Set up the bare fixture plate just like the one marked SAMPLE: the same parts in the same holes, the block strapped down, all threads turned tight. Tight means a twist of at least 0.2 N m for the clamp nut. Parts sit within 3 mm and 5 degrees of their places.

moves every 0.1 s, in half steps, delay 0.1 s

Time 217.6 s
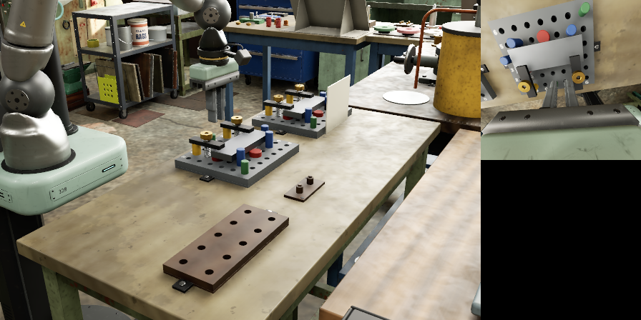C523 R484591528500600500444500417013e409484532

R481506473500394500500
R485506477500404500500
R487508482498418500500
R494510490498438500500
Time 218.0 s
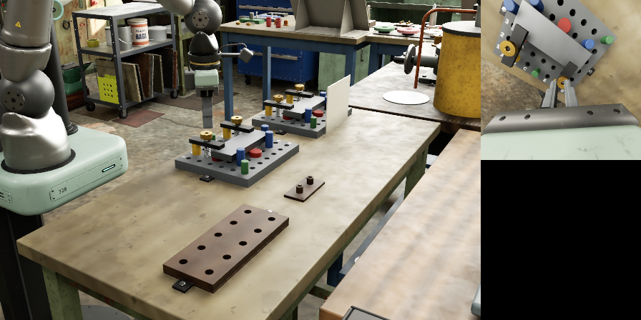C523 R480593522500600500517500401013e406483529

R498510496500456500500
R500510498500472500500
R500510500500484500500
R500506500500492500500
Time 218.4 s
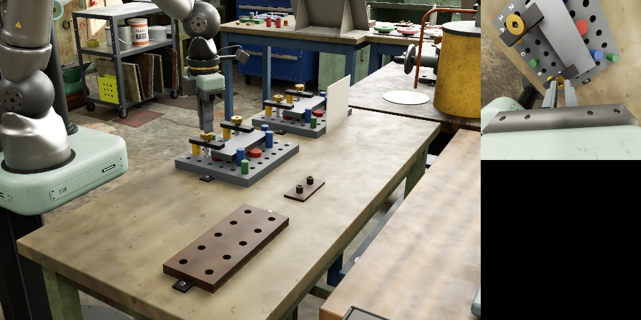C523 R479595521500600500546500411013e406483528

hold
hold
R500504500
R500510500
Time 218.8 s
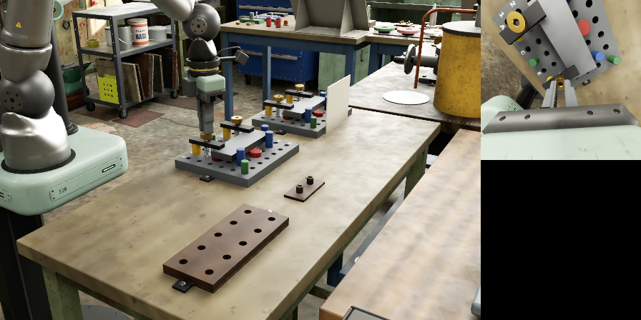C523 R479595521500600500548500412013e407483528

R500512500
R500516500
R500522500
R500528500500506500500
R500528500500534500500
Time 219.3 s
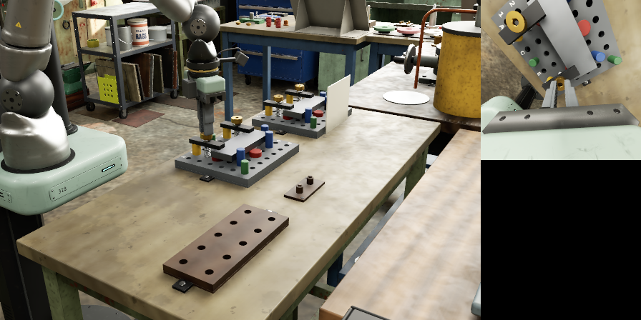C523 R479596521500600500548500412013e407483528

R500530500500566500500
R500530502500588500500
R502530504500600500500
R502530504500606500500
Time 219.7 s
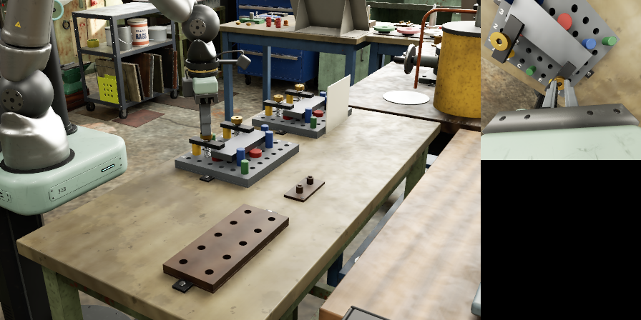C523 R479596521500600500508500400012e408483529

R504530504500608500500
R504502500500502500500
hold
hold
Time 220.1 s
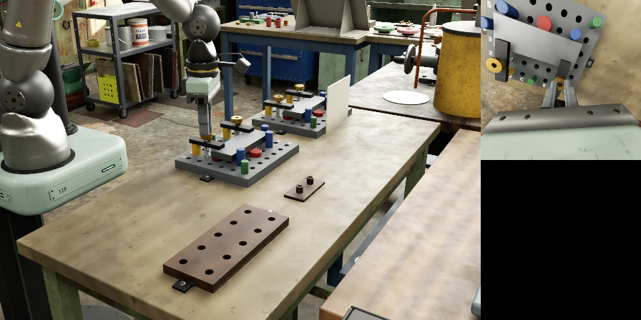C523 R479596521499600500481500402013e407483530

hold
hold
R496502502
hold
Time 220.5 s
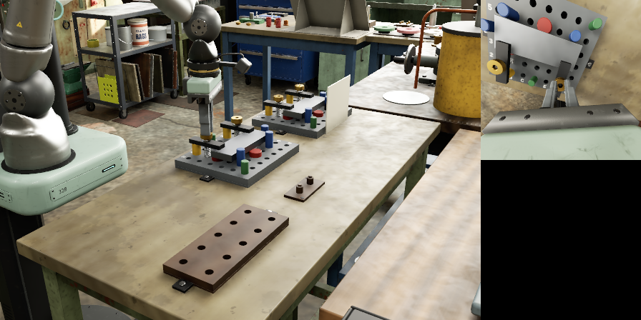C523 R480596521500600500480500402013e408483530

R496508502
R498514502
R498520502
R498524502500506500500
R498526502500532500500
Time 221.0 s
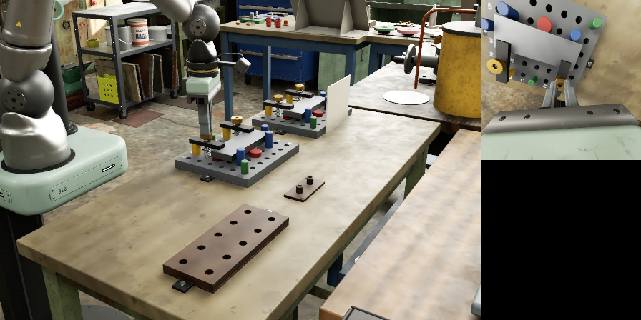C523 R479596521500600500480500402013e408483530

R498526502500564502500
R498526502500586502500
R500526504500596500500
R500526502500602500500
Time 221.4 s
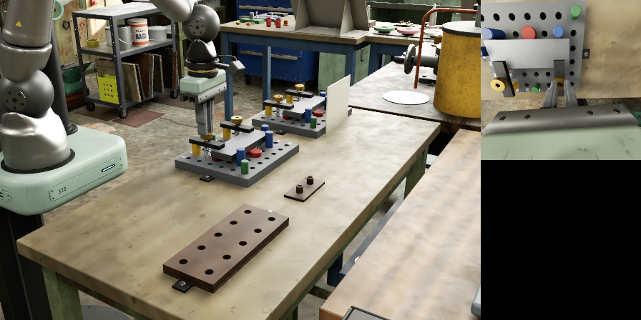C523 R479596521500600500442500418012e408483530

R500526502500604500500
R502526504500604500500
R502526502500602500500
R502526502500592500500
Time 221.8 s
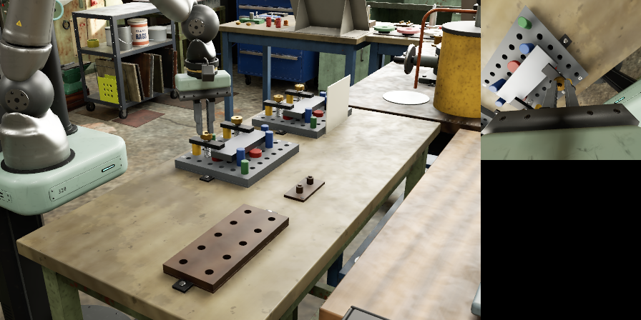C523 R479596521500600500402500481013e408483532

R504502500500502500500
hold
hold
R498502500
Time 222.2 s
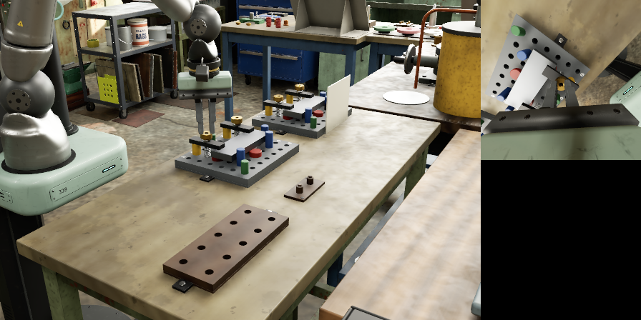C523 R480596521499600500401499489013e408483532

hold
R498498500
R498480500
R502456500500496500500
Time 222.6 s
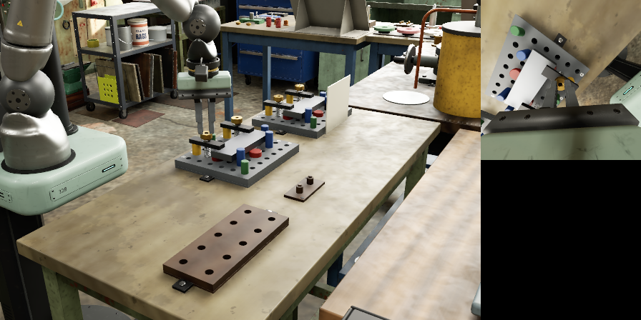C523 R479595521499600500401499489013e408483532

R508434502500478500500
R516426505500458500500
R520436509500442500500
R522450509500430500540
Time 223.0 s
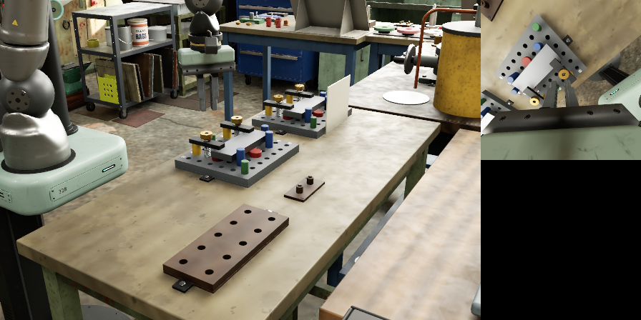C523 R482581522500600500405500467013e402482532

R526458509500428500540
R524464509500432500540
R518474507500446500540
R512482504500464500540
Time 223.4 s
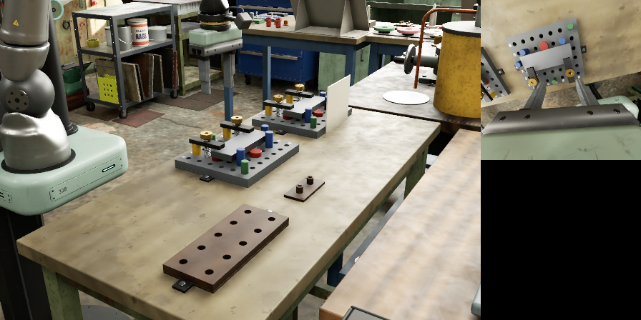C523 R487572524500600500435500424072e402482532

R506492502500482500524
hold
hold
hold
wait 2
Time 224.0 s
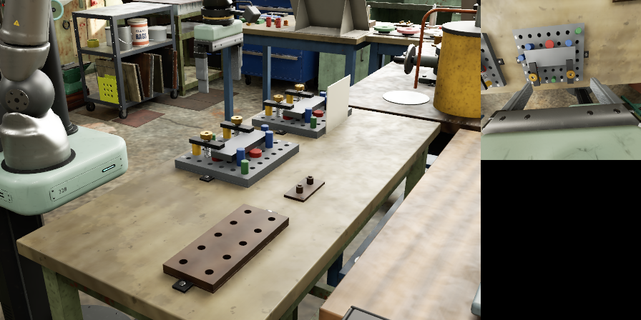C523 R488570524500600500444500417110e403482532

R500502498
hold
hold
hold
hold
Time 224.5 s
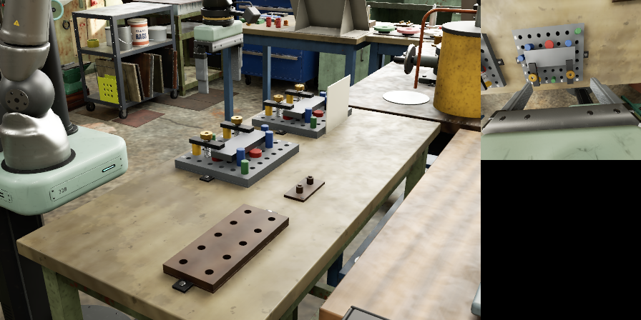C523 R488570524500600500444500417110e403482532

hold
hold
hold
hold
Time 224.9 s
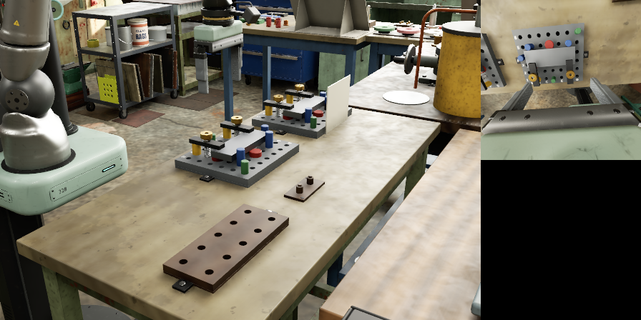C523 R488570524500600500444500417110e403482532

done
